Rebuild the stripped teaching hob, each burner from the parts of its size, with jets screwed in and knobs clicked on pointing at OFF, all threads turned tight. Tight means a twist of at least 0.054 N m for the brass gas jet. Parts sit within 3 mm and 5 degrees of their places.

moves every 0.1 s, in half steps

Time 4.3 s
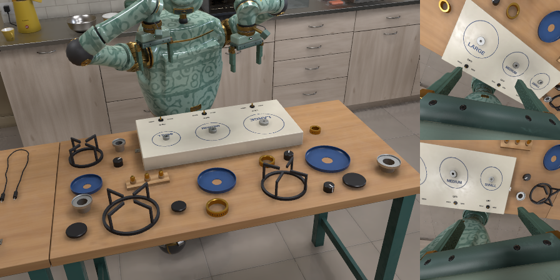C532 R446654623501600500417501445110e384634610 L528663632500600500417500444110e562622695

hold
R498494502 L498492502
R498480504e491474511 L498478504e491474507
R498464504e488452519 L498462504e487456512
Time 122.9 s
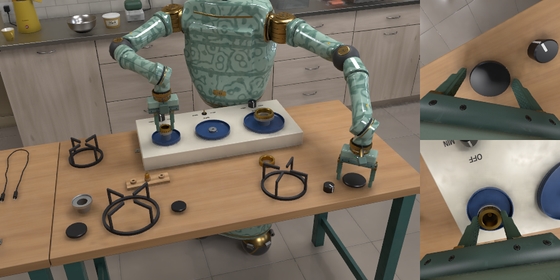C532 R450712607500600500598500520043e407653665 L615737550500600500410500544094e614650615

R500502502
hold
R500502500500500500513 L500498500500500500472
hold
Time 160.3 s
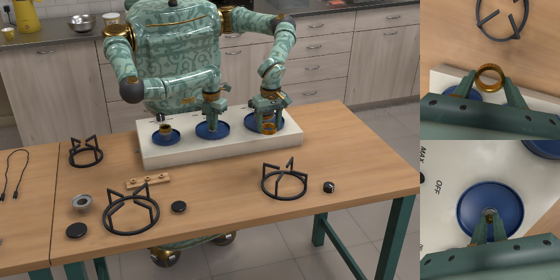C532 R495719617500600500577500436013e429662588 L545701582499600500405499468058e564632651

R502498504500598498500
R502498504500560500500
R502498504500524500511
hold
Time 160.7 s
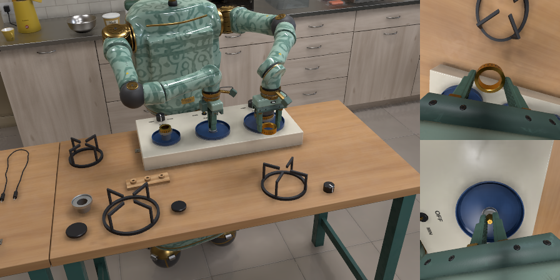C532 R495719617500600500539500408018e428666590 L545701582499600500405500468058e564632651

hold
hold
R500498500500492498500
R500498500500454500500
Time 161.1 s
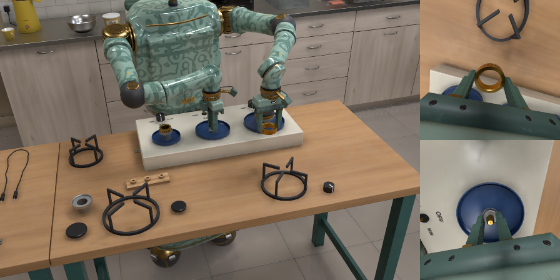C532 R495719617500600500541500409024e428666590 L545701582499600500405499468058e564632651

R498500500500414500500
R500500500500396500500
R498498502500392500500
R498498502500392500500
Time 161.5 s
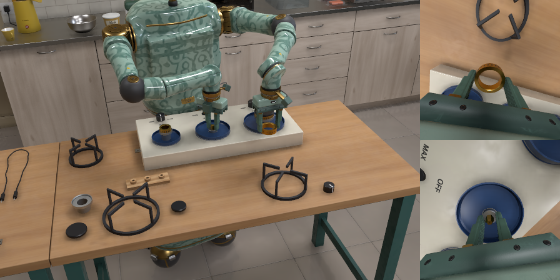C532 R495719617500600500590500457024e429659588 L545701582499600500405499468058e564632651

R500498500500392500500
R500498500500392500500
R498498500500392500500
R498500502500392500500
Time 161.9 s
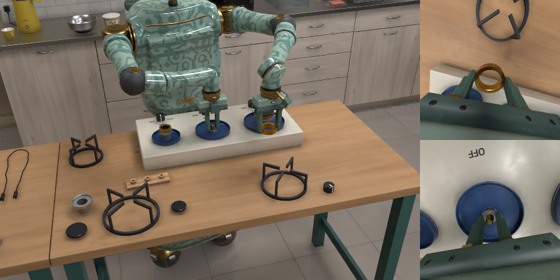C532 R495719617500600500593500536024e430651587 L545701582499600500405499468058e564632651

R500500502500392500500
R500498502500390500500
R498498500500392500500
R498498500500392500500
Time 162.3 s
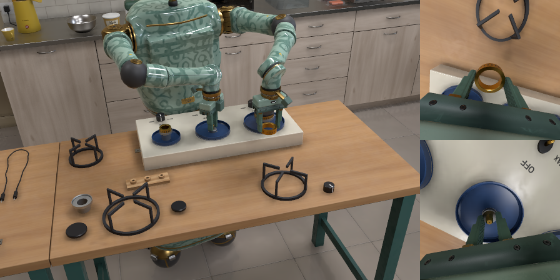C532 R495719617501600500539500592024e432645587 L545701582499600500405499468058e564632651

R498500500500392502500
R500500500500392502500
R500498502502392500500
R500498502502392500500
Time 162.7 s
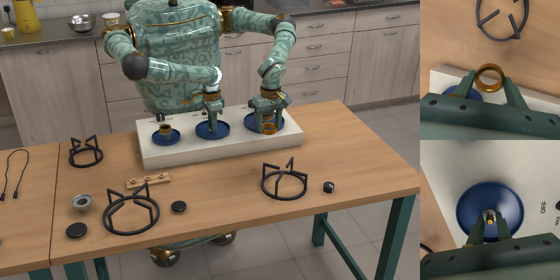C532 R495719617500600500461500592024e434639588 L545701582499600500405499468058e564632651

R498500500500392500500
R498498500500394500500
R500498502500392500500e502484502
R500500502500392500500
